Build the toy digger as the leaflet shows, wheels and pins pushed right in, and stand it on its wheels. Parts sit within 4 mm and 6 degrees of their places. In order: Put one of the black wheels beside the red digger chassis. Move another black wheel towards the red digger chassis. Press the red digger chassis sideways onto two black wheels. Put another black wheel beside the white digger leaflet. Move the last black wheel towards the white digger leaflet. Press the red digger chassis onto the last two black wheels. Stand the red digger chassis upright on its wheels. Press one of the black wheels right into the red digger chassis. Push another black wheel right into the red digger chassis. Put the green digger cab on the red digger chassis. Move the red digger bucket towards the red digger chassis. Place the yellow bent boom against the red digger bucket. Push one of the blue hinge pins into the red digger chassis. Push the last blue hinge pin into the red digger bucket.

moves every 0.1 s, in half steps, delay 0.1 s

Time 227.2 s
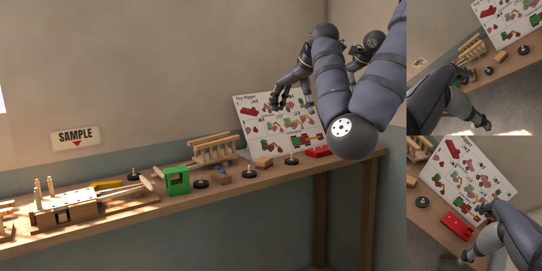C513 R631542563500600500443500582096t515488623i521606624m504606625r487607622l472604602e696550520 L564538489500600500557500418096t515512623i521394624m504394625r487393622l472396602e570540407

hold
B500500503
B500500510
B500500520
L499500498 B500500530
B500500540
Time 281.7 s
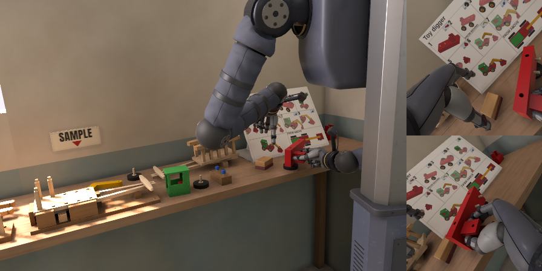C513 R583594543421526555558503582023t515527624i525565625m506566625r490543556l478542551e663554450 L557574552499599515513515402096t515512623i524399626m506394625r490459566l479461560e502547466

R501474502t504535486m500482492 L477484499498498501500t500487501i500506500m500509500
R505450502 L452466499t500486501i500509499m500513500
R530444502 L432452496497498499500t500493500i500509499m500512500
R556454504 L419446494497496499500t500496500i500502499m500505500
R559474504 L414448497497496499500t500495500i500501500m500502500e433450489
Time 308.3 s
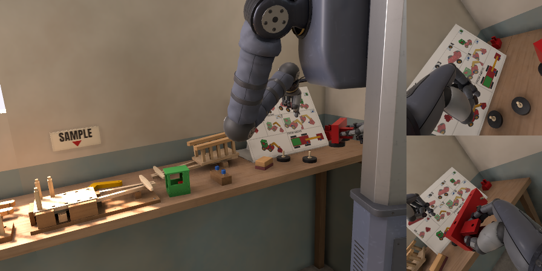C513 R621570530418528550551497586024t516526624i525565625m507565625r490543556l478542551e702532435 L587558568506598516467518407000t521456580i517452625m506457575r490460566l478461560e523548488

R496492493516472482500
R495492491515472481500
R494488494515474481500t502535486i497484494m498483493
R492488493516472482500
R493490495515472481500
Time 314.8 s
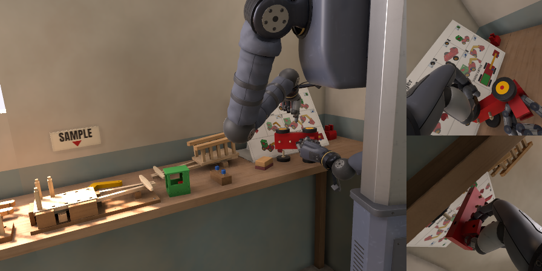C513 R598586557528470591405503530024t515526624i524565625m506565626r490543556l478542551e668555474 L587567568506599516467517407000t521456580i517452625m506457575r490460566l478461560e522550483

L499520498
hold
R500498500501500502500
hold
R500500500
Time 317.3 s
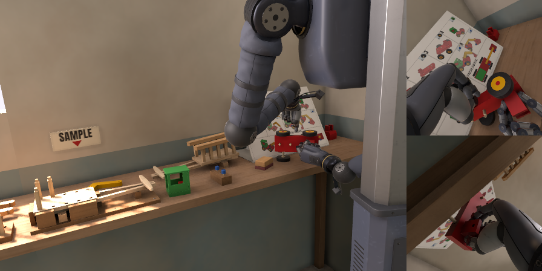C513 R599588557528472592405503530023t516527624i524565625m507565625r490543556l478542551e667555474 L587573568505599516469517407000t521456580i517452625m506457575r490460566l478461560e523551481

hold
Rt503537484i497481493m498481491
Rt503536485
R500500500t502535486i498482494m499482492 L500502500
L500510500
L500518500
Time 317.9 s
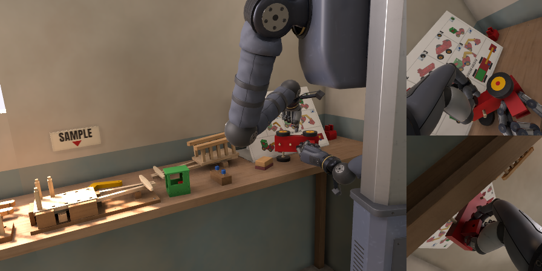C513 R599588557528472592405503530023t516526624i524565625m506565626r490543556l478542551e667555474 L588574568506599516469517407000t521456580i517452625m506457575r490460566l478461560e523551481

L500518500
L500516500
Rt502534487i497483494 L499516498
Rt502533487m499483492 L498518496i500502500
R500502500 L498522496
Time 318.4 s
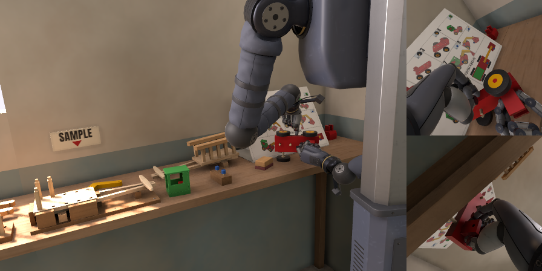C513 R599588557528472592405503530024t516526624i523565625m506565626r490543556l478542551e667555474 L588577568506598517469518407000t521456580i517452625m506457575r490460566l478461560e523551480

R500506500 L498526496i500501500
R500508500t502535485i498482493m500481491 L498526496i500499500
R498508501t502536485i498481493 L497528495
Li500499500
R499504503t502537484 Li499497501
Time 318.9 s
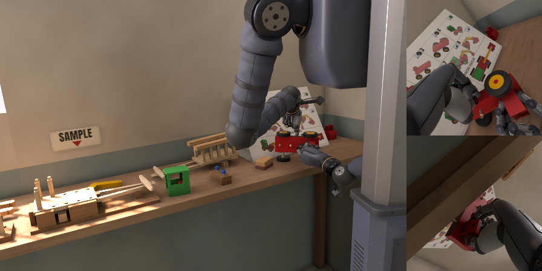C513 R599590556528472592405503530023t516526624i524565625m507565625r490543556l478542551e666555475 L588578568507598518469520407000t521456580i518454624m506457575r490460566l478461560e523551479

Li499496502
Rt502536485
Li500498501
L495526498
hold
L497532499i499498501
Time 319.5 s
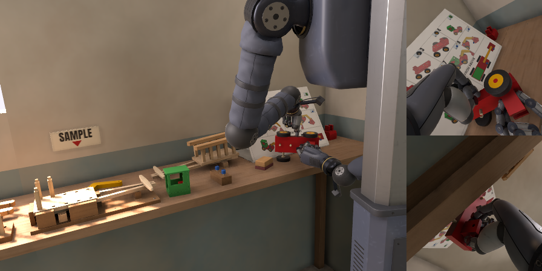C513 R599590557528471592405502530023t516526624i524565625m507565625r490543556l478542551e666555475 L588578568507598518469519407000t521456580i518453624m506457575r490460566l478461560e523551479

R499506503 L497536499
R498510501 L495542498495498503500
R498516501i497482494 L495546498i499496501
R496518502 L492548498
R496518502t500535486 L492550498
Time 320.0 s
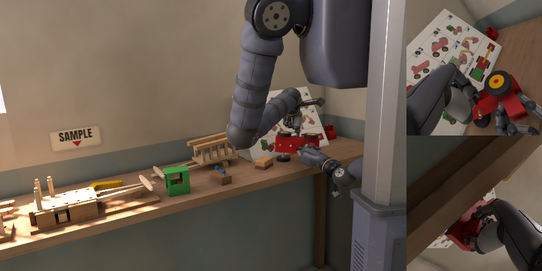C513 R599591557529471591405502531024t517526624i523566625m507565625r490543556l478542551e664555475 L589579568507598519470520407000t521456580i518454624m506457575r490460566l478461560e524552479

R496518502 L489552497i499497501
R496518502 L491554496
R499516503 L492556498
R499512503 L492554498
R499510503 L493552495
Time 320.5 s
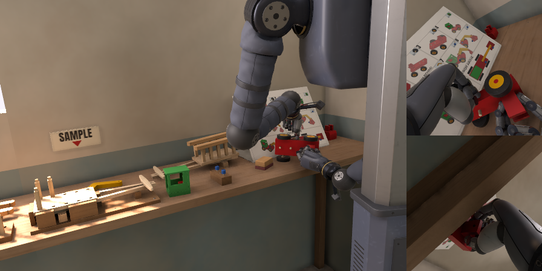C513 R599594557528471591405502530024t515526624i523565625m507565625r490543556l478542551e663555476 L588582569508598520470521407000t521456580i518455624m506457575r490460566l478461560e524552478

L495550496i499495502
Rt501534486i499483494m498483492
Li499494502
Li499493502
R499502503 L494552494i499492502
R499500503 L493556492
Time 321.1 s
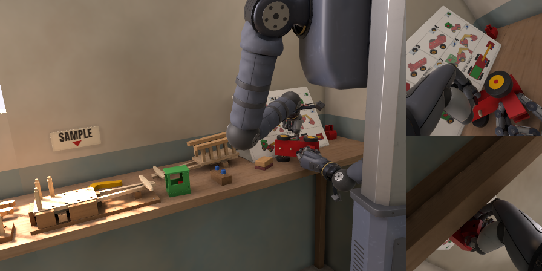C513 R599594556528471592405502530024t516526624i524565625m506565625r490543556l478542551e663555476 L588582569508598520470521407000t521456580i518455624m506457575r490460566l478461560e524552478

R499504503 L493562492
R499506503 L493564492
L495564491i498489503
Li498492503
R500504504 L495562491
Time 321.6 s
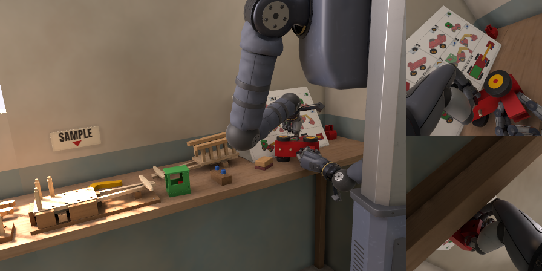C513 R598594556528472592405503530024t516526624i525565625m507565626r490543556l478542551e663555476 L588583568508598521470522407000t521457580i518454624m506457575r490460566l478461560e524552477

Li498491503
Li499492502
L493568492i498491502
L493570492
hold
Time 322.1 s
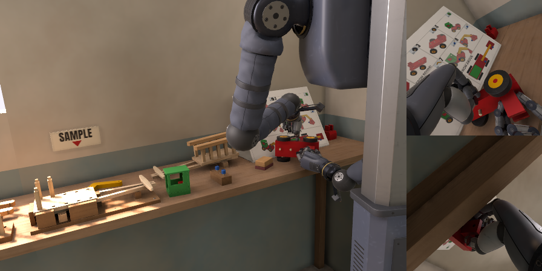C513 R599594556528472592405503530024t516526624i525565625m507565626r490543556l478542551e663555476 L588583568508597521470523407000t521456580i517454624m506457575r490460566l478461560e523552477

hold
Li498490503
L493558492
L493540492
L494524497e494498506
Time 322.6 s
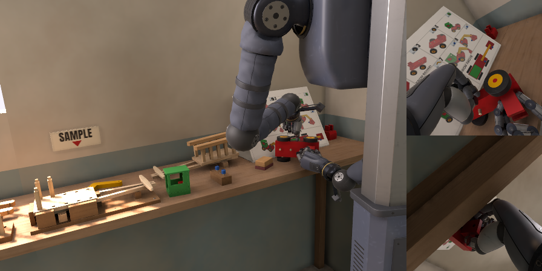C513 R599594556528472592405503530024t515526624i525565625m507565625r490543556l478542551e663555476 L588583567508598520470521407000t521456580i517450625m506457575r490460566l478461560e523552477

L493506499
L491486500
L490464503i499496501
L481460508i501505499
L462478514i501507498
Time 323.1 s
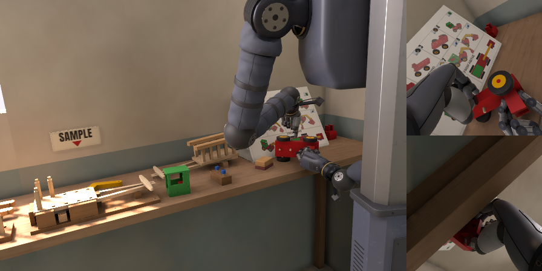C513 R599594557528472592405503530024t515526624i525565625m506565625r490543556l478542551e663555476 L585577568506598517470518406000t521456580i516445627m506457575r490460566l478461560e521551480

R500502500500500500500 L453496519i501507498
L453504519
L466512514
L485522506
L500526500
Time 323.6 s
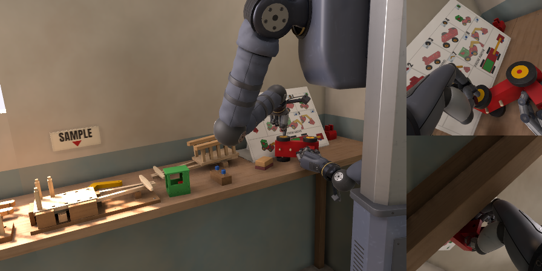C513 R599594557528472592405503530024t515526624i525565625m506565625r490543556l478542551e663555476 L576578571506598516470517406000t521456580i517452625m506457575r490460566l478461560e515549480

L504524498i500501500
L503532496
L501538497
L502540495i500498501
Li500498501
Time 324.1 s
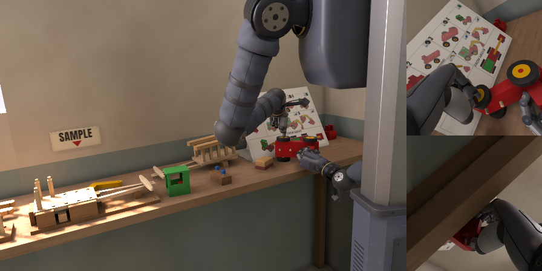C513 R598594557528472592405503530024t515526624i525565625m507565626r490543556l478542551e663555476 L576579572507598519470520407000t521456580i518455623m506457575r490460566l478461560e515549479

Li499497501
Li499496501
hold
L502542495
L502548495i499493502
L501550493i499492503
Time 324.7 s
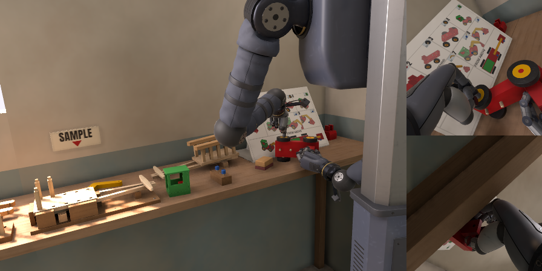C513 R599594556528472592405503530024t515526624i525565625m507565626r490543556l478542551e663555476 L576579572507598520470521407000t521457581i518456623m506457575r490460566l478461560e515549479

L501552493i498491503
Rt502535486m499482492 L501544493
L501532493i499494502
L500518496i499493502
L501502497i499494502
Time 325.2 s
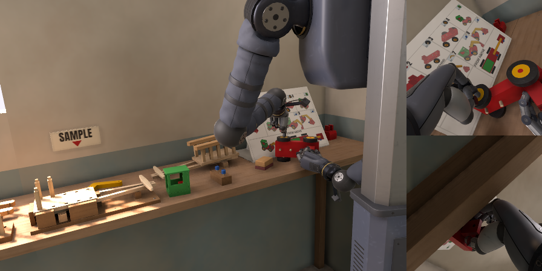C513 R599594556529472592405502530024t515526624i525565625m507565626r490543556l478542551e663555476 L576579572506598518470519407000t521456580i517452624m506457575r490460566l478461560e515549479

L515492494
Rt503534487 L541488487i499495501
L565488476i500503499
R500500500m498483492 L581494470i501504499e549510503
Ri497484495 L581502470i500503499e536502512
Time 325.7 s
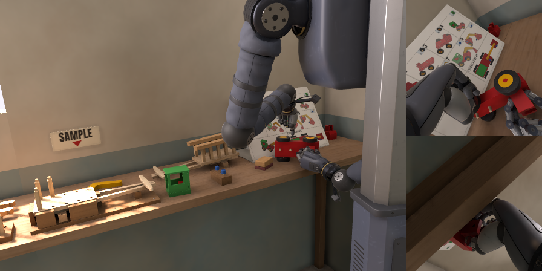C513 R599594557528472592405503530024t515526624i525565625m507565626r490543556l478542551e663555476 L589576567506598516470517406000t521456580i517450625m506457575r490460566l478461560e523551480

L565506476i500503499e527500513
Rt503534486i497484494 L540514485e521502505
L519522492i500498501
L504528498i500498501
Rt504537484i498482493m500481491 L499534498
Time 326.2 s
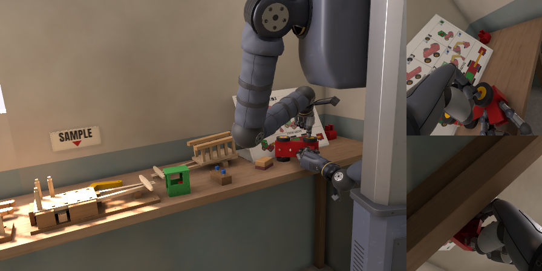C513 R599594557528472592405503530024t515526624i523565625m506565625r490543556l478542551e663555476 L599579564506598518470519407000t521456580i518455624m506457575r490460566l478461560e528552481

Rt504539483i498481493 L500542496
Rt503539483m499480491 L500548496
L497552495i499496501
R499502503t502538484m497481491 L497552495i499493502
Li498492503
